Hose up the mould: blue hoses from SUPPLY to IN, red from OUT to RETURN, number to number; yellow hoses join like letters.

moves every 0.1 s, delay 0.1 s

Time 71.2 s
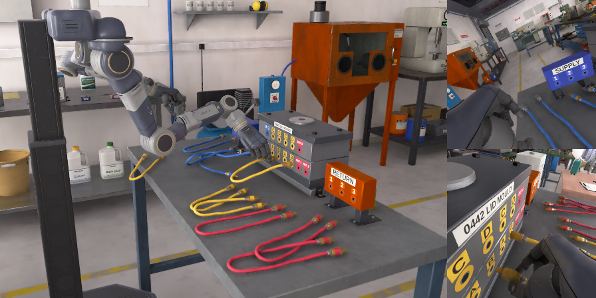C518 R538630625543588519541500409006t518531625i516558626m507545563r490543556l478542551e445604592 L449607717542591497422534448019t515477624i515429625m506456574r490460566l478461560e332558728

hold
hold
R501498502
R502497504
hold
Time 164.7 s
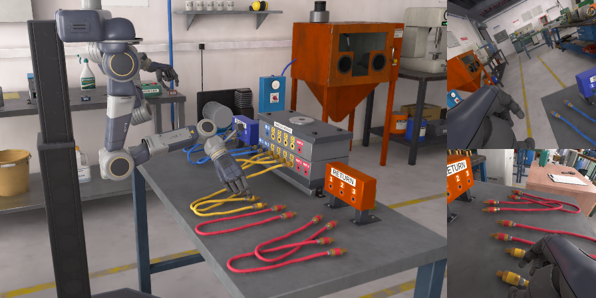C518 R518641572545588512524500403019t515523624i515571625m506543574r490541566l479539560e418612561 L439585747541591495420534451019t515477624i515429625m506457574r490460566l479461560e411603689

R499507499
R499503499
hold
hold
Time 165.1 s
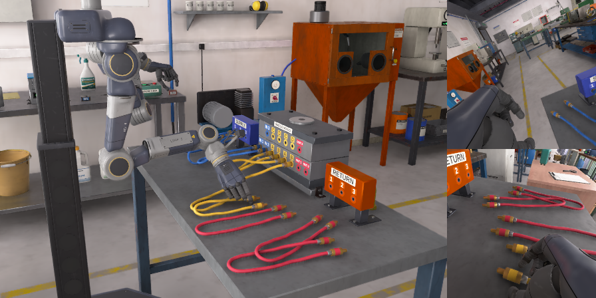C518 R518645572545588512525500403019t515523624i515571625m506543574r490541566l479539560e417612561 L439585747542591495420534451019t515477624i515429625m506457574r490460566l479461560e411603689

Rt500504500i500496500
Ri500495500
Rt500504500i500495500
Rt500504500i500495500
Ri500495500
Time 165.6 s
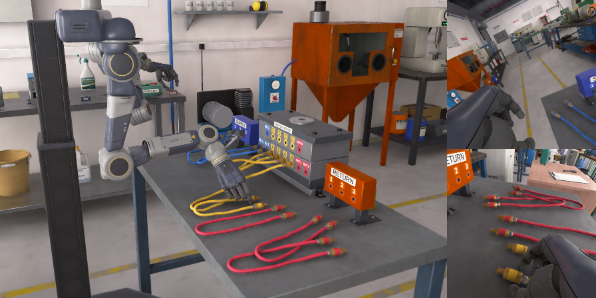C518 R518645572545588512525500403013t515527624i515567626m506543574r490541566l479539560e417612561 L439585747542591495420534451019t515477624i515429625m506457574r490460566l479461560e411603689

Rt500504500i500494500
Rt500504500i500494500
Ri501494500
Rt500503499i501494498
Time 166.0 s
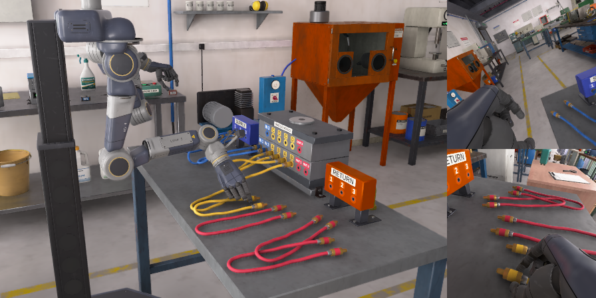C518 R518645572545588512525500403007t515531624i515561626m506544574r490541566l479539560e417612561 L439585747542591495420534451019t515477624i515429625m506457574r490460566l479461560e411603689

Rt501513496i502486495m500500497r500500498l500501498
Rt502522492i503479491r500500497l501500497
Rt503524491i504478490m500500497l501500497
Rt503525491i504477490m500500497r500500497l501501497
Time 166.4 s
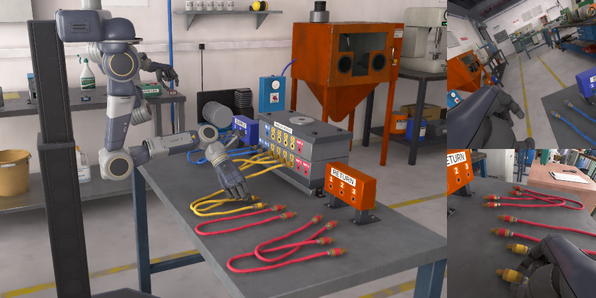C518 R518645572545588512525500403005t515531624i516559625m506544572r490541564l479539558e417612561 L439585747542591495420534451019t515477624i515429625m506457574r490460566l479461560e411603689

R499495499t503524491m500500497r500500497l501500497
R500488500m500500497l500500498
R501478501500499499500m500500497r500500497l500500498
R502468502500498500500
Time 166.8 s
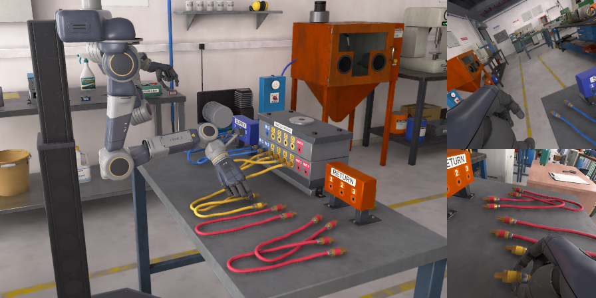C518 R518643572545588512524500403003t513533624i521558626m506544569r490540560l479539555e418612561 L439585746542591495420534451019t515477624i515429625m506457574r490460566l479461560e411603689

R503458504500497500500t507523492i500476489m500500497r500501497l500501498
R505451507500496500500
R507448510500496500500t508523491i501477489m500500497l500501498
R508449512500496500500i504478491m500501498r499501499
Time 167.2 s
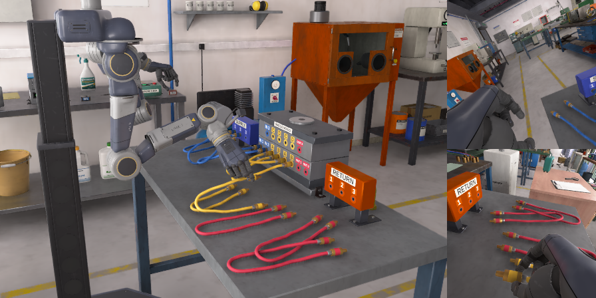C518 R520625574545588514529500404004t514532624i516558625m506544565r490541557l479540552e424612562 L439585746542591495420534451019t515477624i515429625m506457574r490460566l479461560e411603689

R511459519500496500500
R514470529500495500500t502524491i502477490m500501499r500501499l500501499
R518483540500496500500
R521493547500496500500
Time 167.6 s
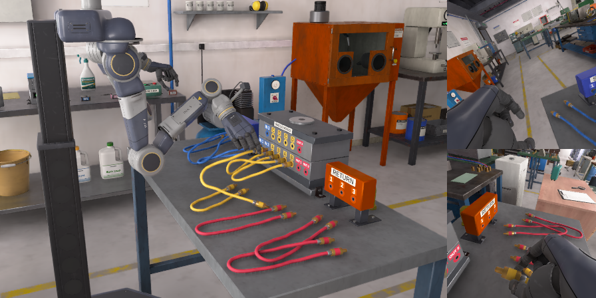C518 R525607584544588517535500406004t518533624i519559626m506545563r490542556l478541551e441610567 L439585746542591495420534451019t515477624i515429625m506457574r490460566l479461560e411603689

R521498549500496500500
R520500547500497500500
R518504537501498500500
R515508526501498499500
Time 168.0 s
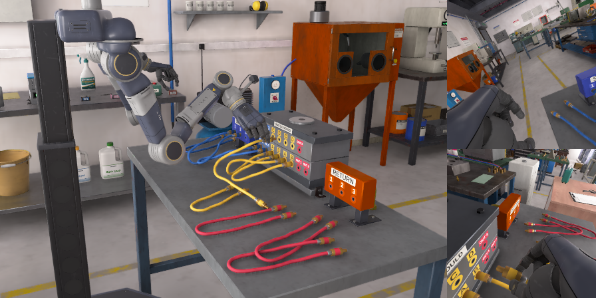C518 R535605605543589518540499408004t518533624i517559626m506545563r490542556l478542551e455605576 L439585747541591495420534451019t515477624i515429625m506457574r490460566l479461560e411603689

R513513515
R511515508
R507513503
R504508501
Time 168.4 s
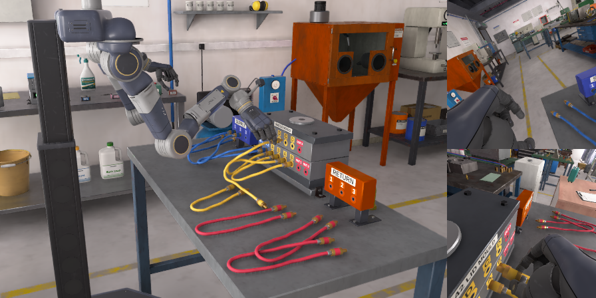C518 R541611614543588519541500409004t518533624i517559626m506545563r490542556l478542550e458603580 L439585747542591495420534451019t515477624i515429625m506457574r490460566l479461560e411603689

R502504500
Rt501523491r499501500
hold
hold
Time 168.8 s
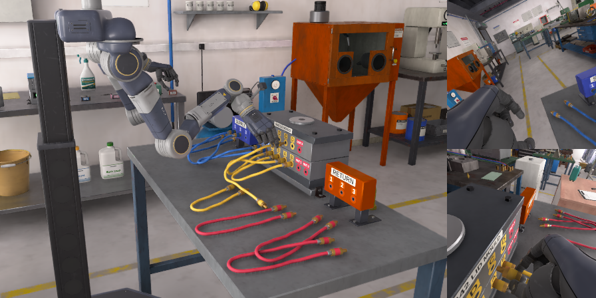C518 R543613615543588519541500409004t517533624i517559626m506545563r490543556l478542550e458602580 L439585747542591495420534451019t515477624i515429625m506457574r490460566l479461560e411603689

R501499500
R503499503
R505499504
R506499502
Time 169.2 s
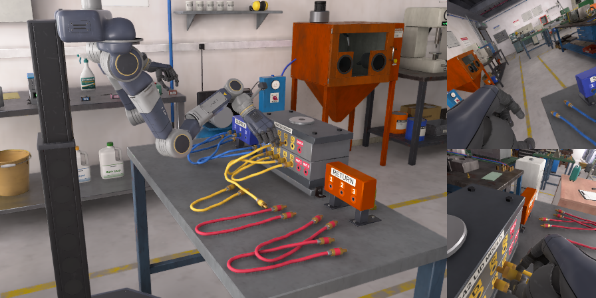C518 R543613616543588519541500409004t517533624i516559626m506545563r489543556l478542550e459602581 L439585747542591495420534451019t515477624i515429625m506457574r490460566l479461560e411603689

hold
hold
R500499499
hold
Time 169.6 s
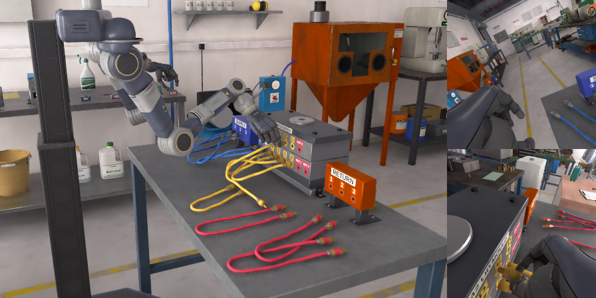C518 R545613617543588519541500409004t517533624i516559626m506545563r489543556l478542550e460601581 L439585747542591495420534451019t515477624i515429625m506457574r490460566l479461560e411603689

R500499500500501500500t502526489i505472486
R502499501500503500500t503532485i506466482e507495502
R503498503500505500500t504533484i507466481
R504498503500505500500
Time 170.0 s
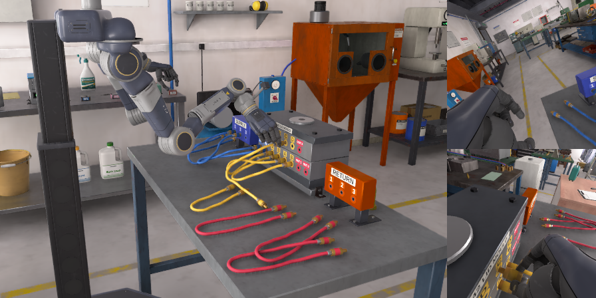C518 R545613617543588518539500408004t516533624i516559626m506545563r489543556l478542550e461600582 L439585747542591495420534451019t515477624i515429625m506457574r490460566l479461560e411603689

R505499505500505500500
R505499505500505500500
R505498506501505499500
R506499507501505499500
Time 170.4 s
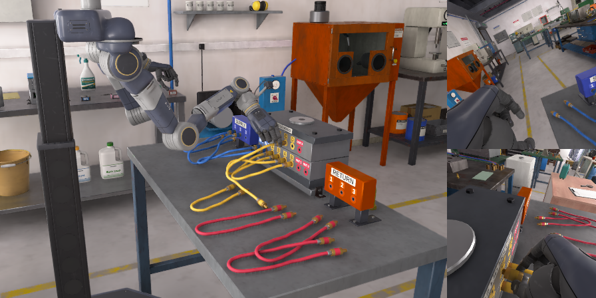C518 R546613618544589514531500405003t514534623i516560626m506545563r489543556l478542550e464597585 L439585746542591495420534451019t515477624i515429625m506457574r490460566l479461560e411603689

R507499507501504499500
R507498507500502499500
R507497506500501499500
R507498504501500499500t507530486
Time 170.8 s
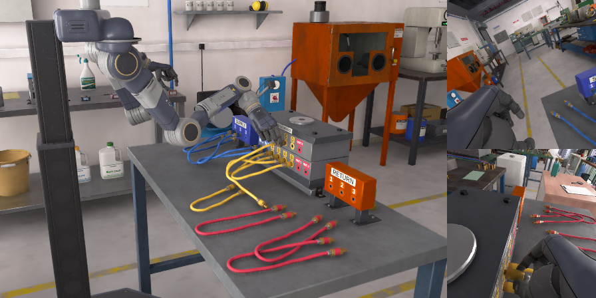C518 R547613619545589511524499403002t512536623i515561626m506545563r489543556l478542550e466595588 L439585746542591495420534451019t515477624i515429625m506457574r490460566l479461560e411603689

R507500504
R506502505501499499500
R503502507
R503500508
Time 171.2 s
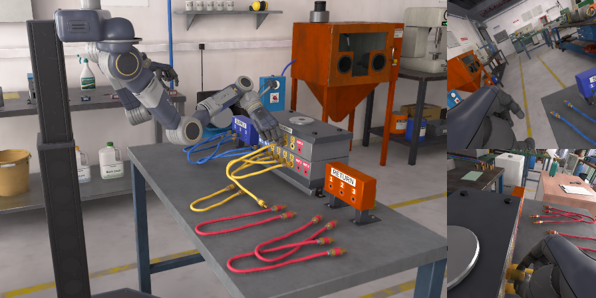C518 R548613619545589510523500403002t511536622i515562626m506545563r489543556l478542550e467594589 L439585746542591495420534451019t515477624i515429625m506457574r490460566l479461560e411603689

R503499509501499500500
R503499507
R504499506501499499500
hold
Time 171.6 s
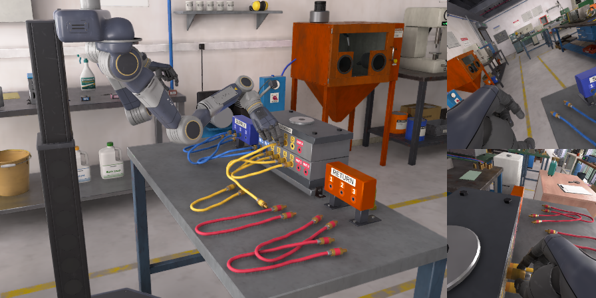C518 R548613619545589510522500402001t511538622i515563626m506545563r489543556l478542550e467594589 L439585746542591495420534451019t515477624i515429625m506457574r490460566l479461560e411603689

hold
hold
R502499503501495499500
R500499500501493499500
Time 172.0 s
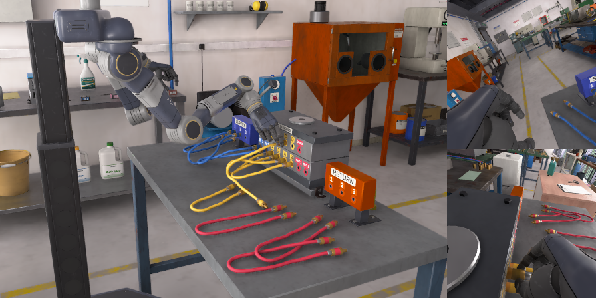C518 R548613619545589510522500402001t511538622i515563626m506545563r489543556l478542550e467594589 L439585746542591495420534451019t515477624i515429625m506457574r490460566l479461560e411603689

R498499499500492499500
R497499498500492500500
R497498498
Rt505530485
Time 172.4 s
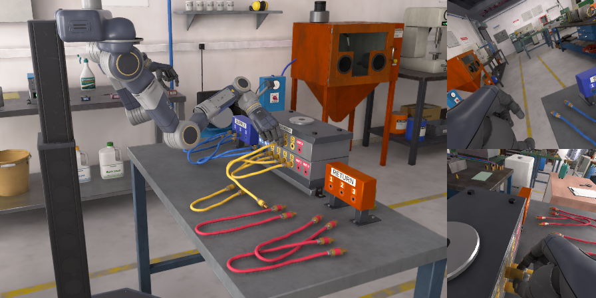C518 R548613619544588515532500405002t514537623i515562626m506545563r489543556l478542550e465597586 L440585747541591495420534451019t515477624i515429625m506457574r490460566l479461560e411603689

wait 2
Rt502516494i504480493
R498499499t500499500i500499500
Rt500499500i499501500
Rt500498500i499502500
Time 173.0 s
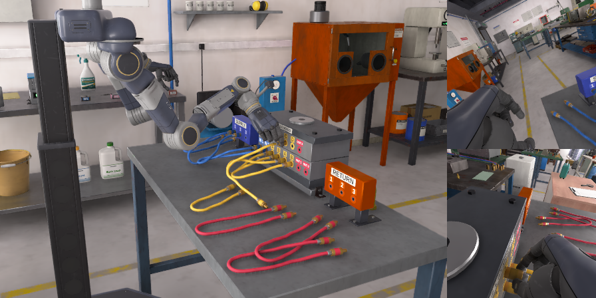C518 R547613619544588515532500405003t514536623i516563626m506545563r489543556l478542550e464597585 L439585747542591495420534451019t515477624i515429625m506457574r490460566l479461560e411603689

Rt500497499i500503499
Rt500492500i500506499m500500502r500499502l500499501
Rt501490501i500507499m500501504r500500504l501498505
Ri500504500m500500506r500499504l500499504
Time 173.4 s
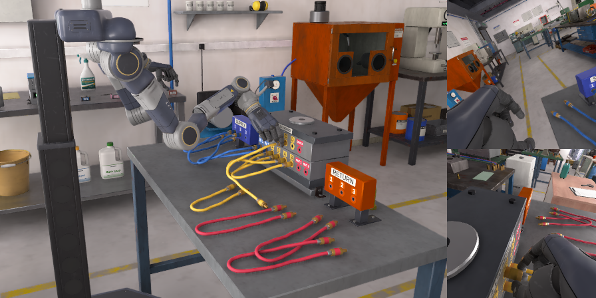C518 R547612619544588515532500405010t514531623i515567626m506545563r490543556l478542551e464597585 L439585747542591495420534451019t515477624i515429625m506457574r490460566l479461560e411603689

Ri500501500m500500506r501497504l501498504
Rt500498501m500499505r500498504l501499504
R498498498i500499500r500499505l501499504
R496494498m500500502
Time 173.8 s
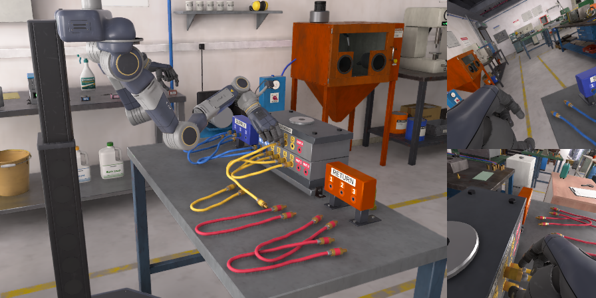C518 R547612619544588515532500405020t515524624i515572626m506545570r490540562l479539556e464597585 L439585747542591495420534451019t515477624i515429625m506457574r490460566l479461560e411603689

R492489495499501499500m500500502
R489485491497504499500r500500501l500500501
R486483485493509499500
R486483478488516498500m500499501
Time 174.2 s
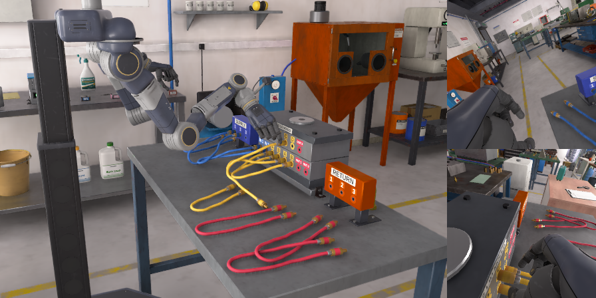C518 R544608617545588512530498404020t515523625i515571626m506544573r490540566l479539559e464598585 L439585747542591495420534451019t515477624i515429625m506457574r490460566l479461560e411603689

R487487475487521499500e500493517
R490492475490521500500e488495529
R491497477491519501500e482494534
R490500476492520501500e484491533
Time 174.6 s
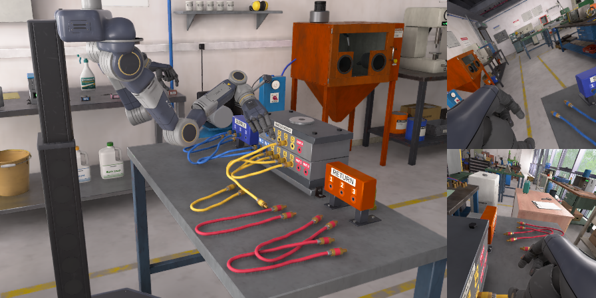C518 R539603605546587484502481402019t515523625i515571626m506543574r490540566l478539560e463596592 L439585747542591495420534451019t515477624i515429625m506457574r490460566l479461560e411603689

R488503469496525501500e488486532
R487508463500529501500e493482531
R487516462504529500500e499484522
R487523463508527498500e503489511
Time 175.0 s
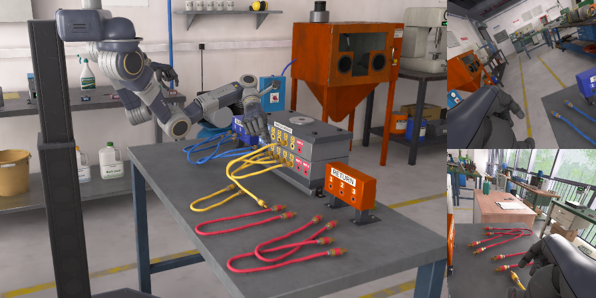C518 R534604592534587464467475409019t515523625i515571626m506543574r490540566l478539560e457590606 L439585747542591495420534451019t515477624i515429625m506457574r490460566l479461560e411603689

R489530468510523496500e501493507
R491536474509518494500e498494508
R492539480508514494500e497494508
R493538483507512495500e499498502
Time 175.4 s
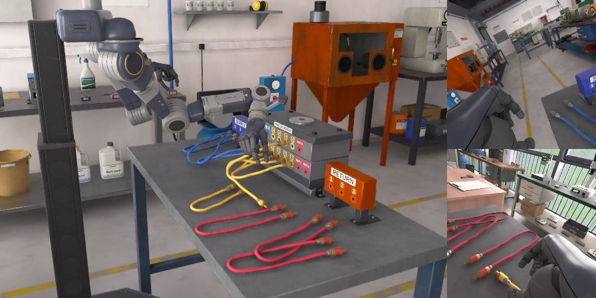C518 R529617578526590465436489424019t515523625i515571626m506543574r490540566l478539560e456587611 L439585746541591495420534451019t515477624i515429625m506457574r490460566l479461560e411603689

R495529488505509496500e501502497
R496519491503506497500e501503496
R498510494502503498500
hold
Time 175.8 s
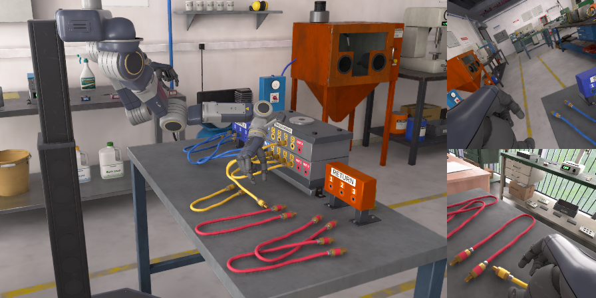C518 R527631573528591468426499433019t515523625i515571626m506543574r490540566l478539560e456587610 L439585747542591495420534451019t515477624i515429625m506457574r490460566l479461560e411603689

hold
hold
R500504495
R500510491500499500500
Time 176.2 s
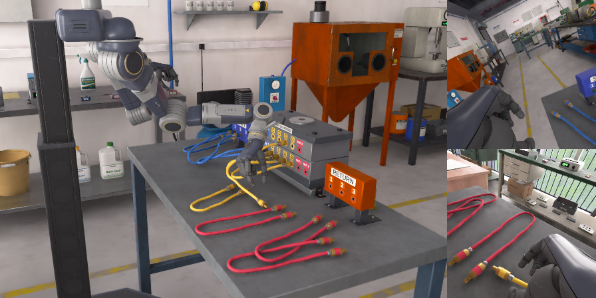C518 R527632573528591469425500434019t515523625i515571626m506543574r490540566l478539560e456587610 L439585747542591495420534451019t515477624i515429625m506457574r490460566l479461560e411603689

R500517486
R500521483501499500500
R500521487
R499518493
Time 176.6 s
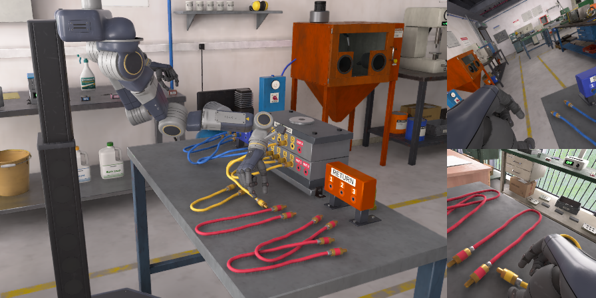C518 R527640567528591469426500433019t515523625i515571626m506543574r490540566l478539560e456590607 L439585747542591495420534451019t515477624i515429625m506457574r490460566l479461560e411603689

R499512497
R499508498
hold
hold
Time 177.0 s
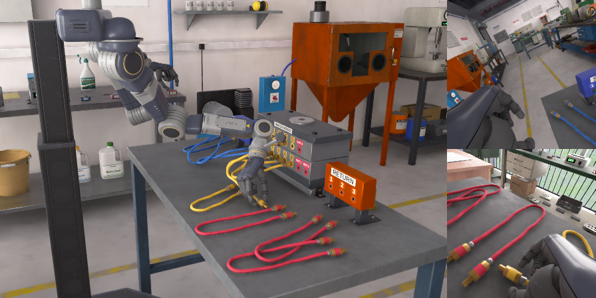C518 R527645566528591469426500433019t515523625i515571626m506543574r490540566l478539560e456592605 L439585747542591495420534451019t515477624i515429625m506457574r490460566l479461560e411603689

hold
Rt501506500i500494500
hold
Rt500505500i500494500
Rt500505500i500494500
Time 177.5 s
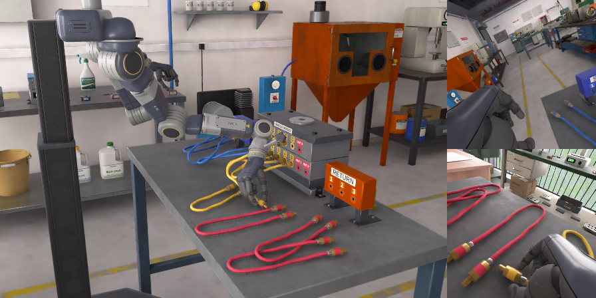C518 R527645566528591469426500433012t515528625i515566626m506543574r490540566l478539560e456592605 L439585747542591495420534451019t515477624i515429625m506457574r490460566l479461560e411603689

Ri500494500
Rt500505500i501493500
Rt500502499i500497499
Rt501510497i502489496m500500499r500500499l501501499
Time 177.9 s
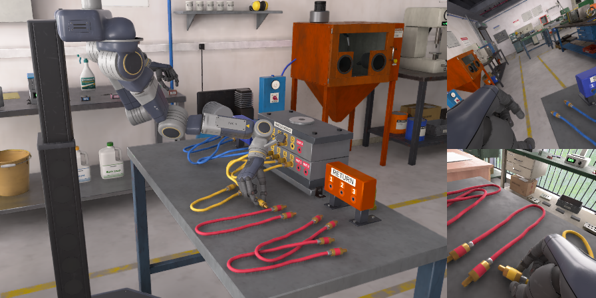C518 R527645566528591469426500433006t515531625i516561626m506543574r490540566l478539560e456592605 L439585747542591495420534451019t515477624i515429625m506457574r490460566l479461560e411603689

Rt502519493i503481492m500500497r500500497l501500497
Rt502525491i504477490l501500497
R500497499t502524491m500500497r500500497l501500497
R499493499i503477490m500500497r500500497l501500497
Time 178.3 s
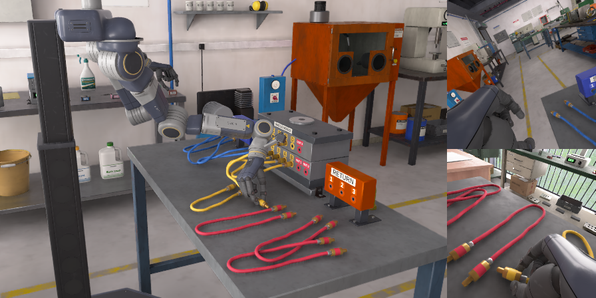C518 R527645566528591469426500433004t515533624i519559626m506543571r490540563l479539557e456592605 L439585747542591495420534451019t515477624i515429625m506457574r490460566l479461560e411603689

R498484500500498500500t505523491m500500497
R498472502500495500500t505522492i500476490m500500497r500500497l500500498
R496462506500491500500e487499511
R493454510499486500500t505523491m500500497r500501497l500501498e481500512
